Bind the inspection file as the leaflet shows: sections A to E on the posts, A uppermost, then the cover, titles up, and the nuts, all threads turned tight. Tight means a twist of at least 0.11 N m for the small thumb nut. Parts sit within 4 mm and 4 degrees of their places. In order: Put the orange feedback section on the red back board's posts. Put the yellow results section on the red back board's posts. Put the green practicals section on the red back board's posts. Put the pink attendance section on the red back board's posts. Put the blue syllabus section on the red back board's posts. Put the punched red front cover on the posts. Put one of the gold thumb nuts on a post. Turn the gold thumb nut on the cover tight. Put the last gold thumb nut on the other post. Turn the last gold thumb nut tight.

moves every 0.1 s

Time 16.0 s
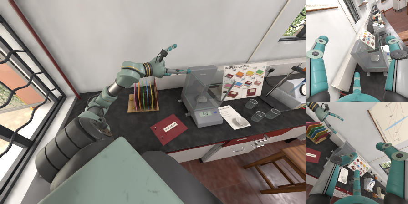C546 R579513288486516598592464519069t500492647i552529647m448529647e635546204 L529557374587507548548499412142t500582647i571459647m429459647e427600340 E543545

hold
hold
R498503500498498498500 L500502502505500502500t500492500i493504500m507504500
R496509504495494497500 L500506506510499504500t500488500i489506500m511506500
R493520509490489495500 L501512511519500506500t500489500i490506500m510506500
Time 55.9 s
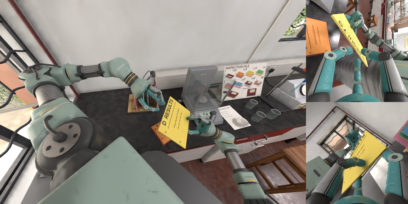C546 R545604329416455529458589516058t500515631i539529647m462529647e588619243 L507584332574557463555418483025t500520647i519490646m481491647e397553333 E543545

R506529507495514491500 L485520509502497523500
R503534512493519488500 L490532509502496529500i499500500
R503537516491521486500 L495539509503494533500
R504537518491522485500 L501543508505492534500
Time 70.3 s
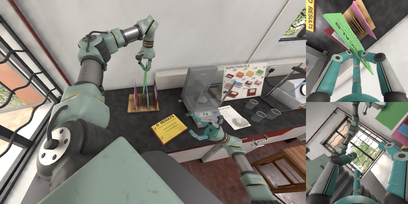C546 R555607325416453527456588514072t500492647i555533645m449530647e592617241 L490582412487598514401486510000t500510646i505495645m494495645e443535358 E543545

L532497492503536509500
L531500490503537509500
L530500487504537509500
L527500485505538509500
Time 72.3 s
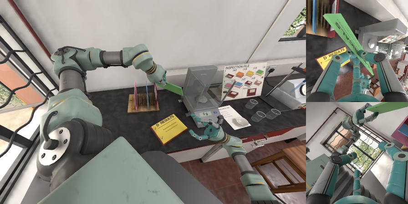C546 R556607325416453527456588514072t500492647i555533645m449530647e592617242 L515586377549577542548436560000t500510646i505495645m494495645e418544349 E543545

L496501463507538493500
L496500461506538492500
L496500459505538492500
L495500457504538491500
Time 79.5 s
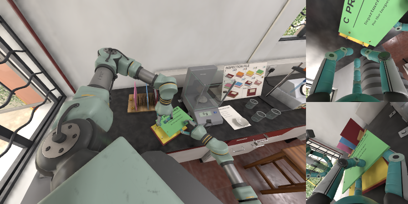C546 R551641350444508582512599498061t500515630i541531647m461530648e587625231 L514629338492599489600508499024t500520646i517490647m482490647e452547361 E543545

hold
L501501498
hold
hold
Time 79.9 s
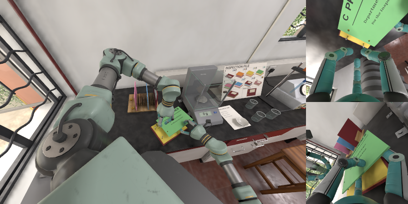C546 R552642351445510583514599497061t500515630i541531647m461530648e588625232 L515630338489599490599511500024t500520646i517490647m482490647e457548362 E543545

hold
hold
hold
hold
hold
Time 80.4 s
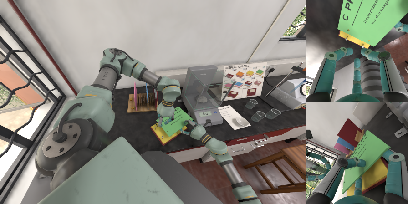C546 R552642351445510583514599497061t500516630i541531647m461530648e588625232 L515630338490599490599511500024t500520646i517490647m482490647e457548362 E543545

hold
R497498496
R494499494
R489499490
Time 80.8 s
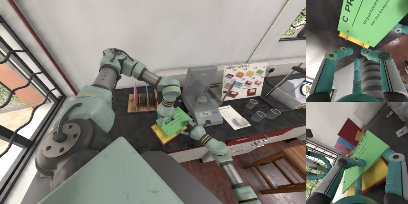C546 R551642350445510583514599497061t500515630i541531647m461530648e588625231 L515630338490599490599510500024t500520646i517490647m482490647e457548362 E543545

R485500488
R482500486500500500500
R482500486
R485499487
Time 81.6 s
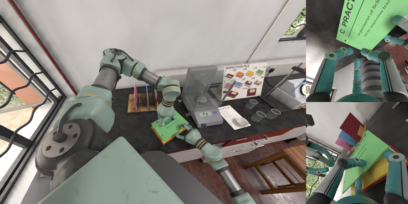C546 R543643344445510583514599497061t500516630i541531647m461530648e588627226 L515630338490599490599510500024t500520646i517490647m482490647e457548362 E543545

R499502498
R500503499
R500503498
R500503499
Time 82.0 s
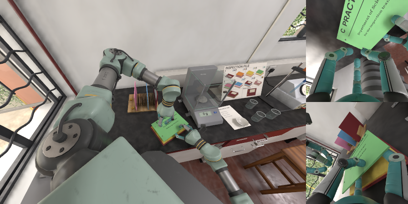C546 R543645344445510583514599497061t500515630i541531647m461530648e587628226 L515630338490599490599510500024t500520646i517490647m482490647e457548362 E543545

hold
R500500498
R500499498
hold
hold
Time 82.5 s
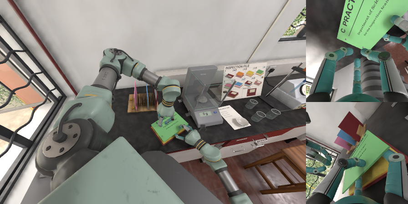C546 R543645344445510583514599497061t500516630i541531647m461530648e586629226 L515630338490599490599510500024t500520646i517490647m482490647e457548362 E543545

R500499499 L498496502501494501500
R500500498 L496493507502488501500
R500502498 L493489515504479502500
R500503498 L490485521505472502500
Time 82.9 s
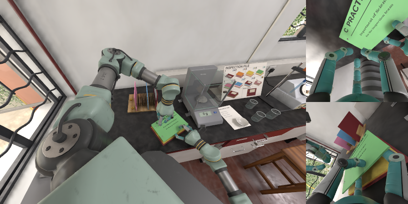C546 R543646344445510583514599497061t500516630i541531647m461530648e586629226 L514629341490599491599511511024t500520646i517490647m482490647e455548362 E543545

R500504499 L488483526506466503500
R500503499 L487482528507463503500e484491497
R500502499 L487483528507462503500
L486484528507462503500
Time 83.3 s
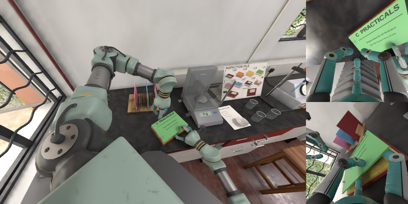C546 R543648344445510583514599497061t500515630i541531647m461530648e584630226 L510624350489599493586512549024t500520646i517490647m482490647e449545361 E543545

R500499498 L486485528507462502500
L485485528507462502500
L484486528507462501500
L483487527507462501500
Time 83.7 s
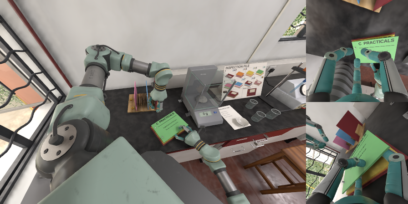C546 R543648344445510583514599497061t500516630i541531647m461530648e584630226 L505619360490599496557509582024t500520646i517490647m482490647e443544359 E543545

L482488527507463501500
L483488527507463501500
L482489528507463501500
L482489528507462500500
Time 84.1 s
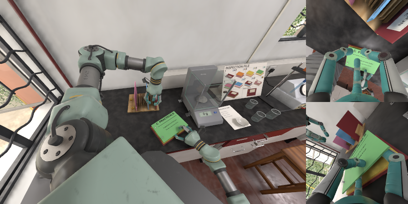C546 R543648344445510583514599497062t500516630i541531647m461530648e584630226 L499616369490599499518503598024t500520646i517490647m482490647e437544358 E543545

L480491528507462500500
L480491527506462500500
R500498498 L479492527506462499500
L479493527507462499500
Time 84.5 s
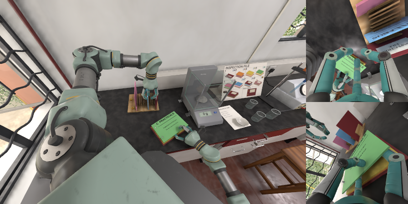C546 R543648344445510583514599497061t500515630i541531647m461530648e584630226 L493614379490599501474496597024t500520646i517490647m482490647e432545356 E543545

L478494527507462499500e492500497
L478494527507463499500
L477495527507463498500
L476496527507463498500
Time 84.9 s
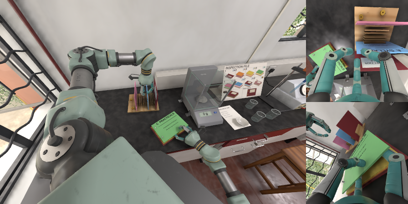C546 R543648344445510583514599497061t500516630i541531647m461530648e584630226 L485612389490599505436490576024t500520646i517490647m482490647e428545355 E543545

L475497527507462498500
L475497527507462498500
L475498526506462497500
L474499526507462497500
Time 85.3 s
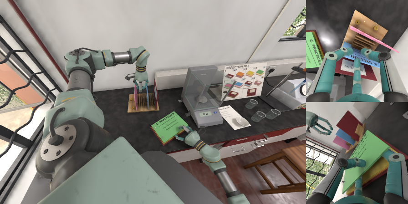C546 R543648344445510583514599497062t500516630i541531647m461530648e584630226 L477612398490599507410488542024t500520646i517490647m482490647e425547353 E543545

L474500526507463497500
L475500525507464497500
L478500521505470497500
L483500515504478498500
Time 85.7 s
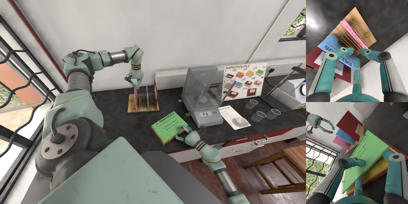C546 R543648344445510583514599497061t500515630i541531647m462530648e584630226 L469613407490599510401490501024t500520646i517490647m482490647e423549352 E543545

L490499508503487499500
hold
hold
hold
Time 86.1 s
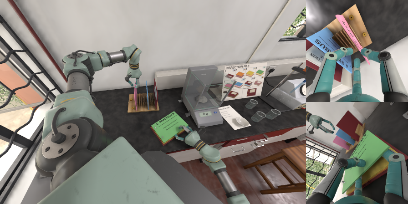C546 R544648344445510583514599497061t500516630i541531647m462530648e584630225 L466613409489599511401491489024t500520646i517490647m482490647e423549352 E543545

hold
Rt500482516i510506500m488507500
Rt500476518i514508499m484508499
Ri518505498m482505499
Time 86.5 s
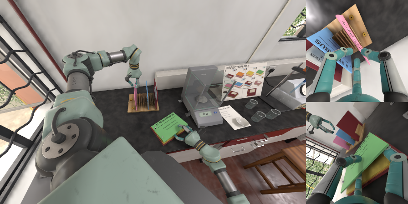C546 R543648344445510583514599497065t500500645i549536647m451536648e584630225 L466613409489599511401491490024t500520646i517490647m482490647e423549352 E543545

Rt500475512i517503497
Rt500484506i512497498m499497499
Rt500490504i502493500m505497500
Rt500498500i492491501m506498500
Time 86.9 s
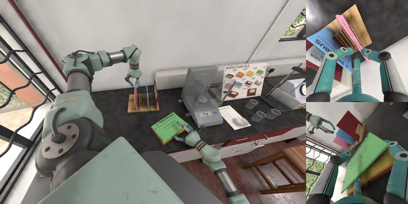C546 R544648344445510583514599497085t500481653i561534645m448534647e584630225 L466613409489599511401491490024t500520646i517490647m482490647e423549352 E543545

Rt500501500m505499501
Ri493495501
hold
hold
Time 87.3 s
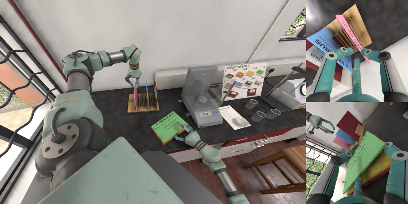C546 R544648344445510583514599497076t500482653i554528646m451533648e584630225 L466613409489599511401491490024t500520646i517490647m482490647e423549352 E543545

R501498497 L500503499
R503498494 L500508499500500499500
R505499491 L499516499
R507499487i499498500 L498521499
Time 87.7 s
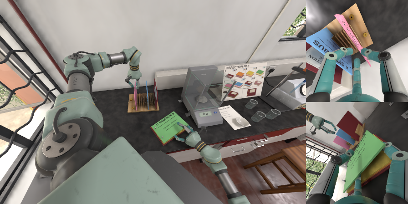C546 R544648342445510583514599497075t500482653i553528646m451533648e585630224 L466616410490599511401491490024t500520646i517490647m482490647e423550352 E543545

R509498485i499498500 L498523500
R510498484 L498522500
R510498484 L499517500
R510498483 L499512499
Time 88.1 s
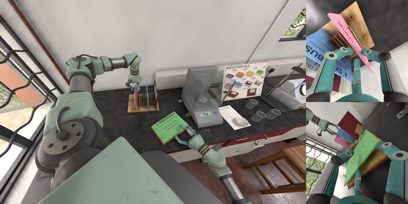C546 R548648338445510583514599497075t500482653i553527646m452533648e587630220 L466624410490599511401491490024t500520646i517490647m482490647e424553353 E543545

R510498483 L499506499
R510498484
R508498487
R506499491t500505497m499499499
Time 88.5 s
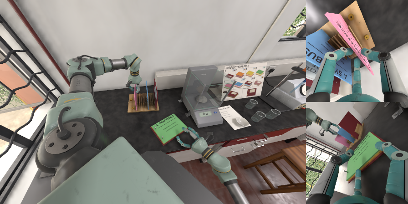C546 R551648333445510583514599497074t500482653i552526646m452533648e590630215 L465625410490599511401491490024t500520646i517490647m482490647e424554353 E543545

R503499494t500507496m498498499
Rt500507495m497498499
Rt500505497m497498500
Rm498499500
Rm499499500
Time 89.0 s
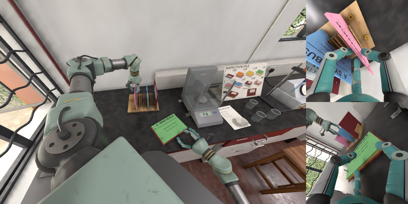C546 R551648333445510583514599497069t500491647i552526646m448530647e590630214 L465625410490599511401491490024t500520646i517490647m482490647e424554353 E543545

Rt500501499
R500495498 Lt500495500i495503500m505502500
R501490496
R503482494501499501500 Li495503500m505502500
R505473491501498502500 Lt500495500i495503500m505503500
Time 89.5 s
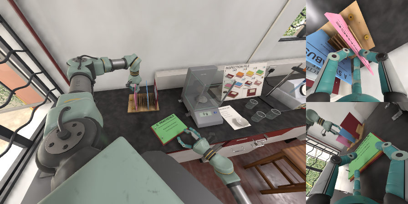C546 R552645332445510583514599498068t500492646i552526646m448530647e592629213 L465625410490599511401491490014t500515646i513493647m487492647e424554353 E543545

R504467490503494505500 Lt500495500i495503500m505503500
R501464489505489509500 Lt500495500i495503500m505503500
R500464490508485513500 Lt500501500i494503499m505503500
R499464491509482516500 Li493504499m501501499
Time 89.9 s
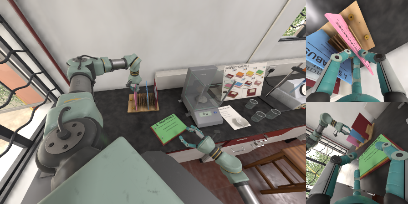C546 R552634329435499576503600504068t500492646i552526646m448530647e595628213 L465625411490599511401491490007t500513647i508494648m491494648e424554353 E543545

R500464492510480518500 Lt500493496i492505495m507505495
R502463493510479518500 Lt500482491i483511487m517511487
R504463495510478518500 Lt500475486i474516477m526515479
R505463496510478517500 L501496498t500475485i473517476m527516477
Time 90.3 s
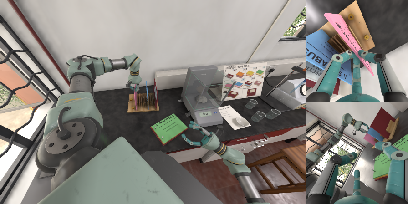C546 R552622326421478558481597512068t500492646i552526646m448530647e593626221 L465625410490599511401491490001t500511646i505495646m494495645e424554353 E543545

R506463497510477517500 L503491498i474517476
R507464498509477516500 L505483499
R507467499508480514500 L508474499e508488503
R506473499506484511500 L510466499
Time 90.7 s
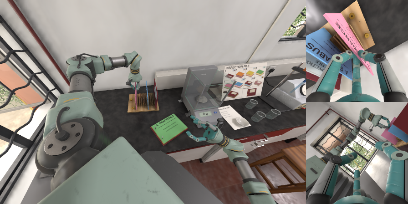C546 R554610326416459534461591515068t500492646i552526646m448530647e593620235 L467621410490599511401492490000t500510646i505495646m494495645e424552353 E543545

R504481499504489508500 L509456499
R503489498 L507446498
L504437498
R500497497501499500500 L502431498
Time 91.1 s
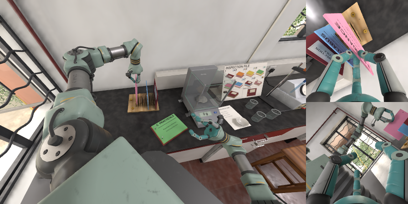C546 R555607325416453527456589514068t500492646i552526646m448530647e593616241 L469604411490599511401492490000t500510646i505495646m494495645e425546353 E543545

L503431498500501501500
L505435498500504502500
L512449497500511504500
L522467497500520506500
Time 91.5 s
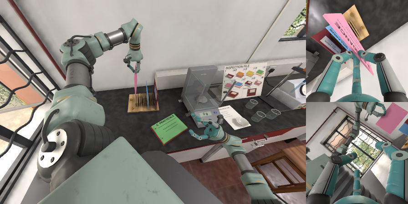C546 R555607325416454527456589514068t500492646i552526646m448530647e593616242 L471584411489599512401490496000t500510646i505495646m494495645e428538353 E543545

L530483496501528508500
L535493495501534509500
L536498492502536509500
L535500490503537509500
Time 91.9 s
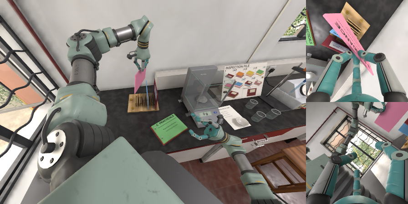C546 R555607325416454527456589514068t500492646i552526646m448530647e592616242 L482582410485597518408480533000t500510646i505495646m494495645e435533355 E543545

L533501487504538509500
L531501485506538508500
L529500482506538507500
L527500480507537506500e502497500
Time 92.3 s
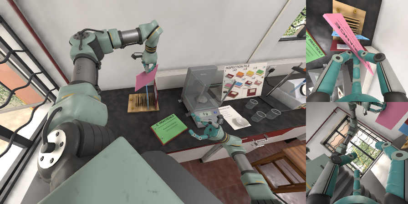C546 R555607325416454527456589514068t500492646i552526646m448530647e592616242 L493583406487594530432469566000t500510646i505495646m494495645e438532356 E543545

L525500479507537506500
L523501477508537505500
L520501476509538504500
L518501474509538503500
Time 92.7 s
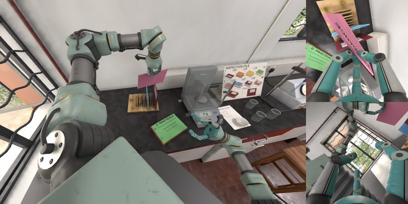C546 R555607325416454527456589514068t500492646i552526646m448530647e592616242 L500584400497590543467459585000t500510646i505495646m494495645e435532355 E543545

L516500473509538502500
L514500472509537501500
L512501471510537500500
L510501470510538499500
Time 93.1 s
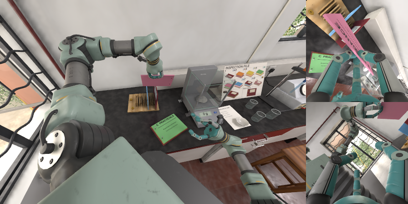C546 R555607326416454527456589514068t500492646i552526646m448530647e592616242 L506584391515585550505449586000t500510646i505495646m494495645e428536353 E543545

L508501469510538498500
L506500468509538497500
L505501467509537496500
L503501466508537496500
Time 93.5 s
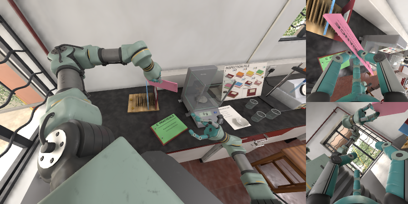C546 R555607326416454527456589514068t500492646i552526646m448530647e592616242 L509585381539579547538440570000t500510646i505495646m494495645e417542349 E543545

L503501465508538495500
L502500464507538493500
L502500463506538492500
L501500461506538492500
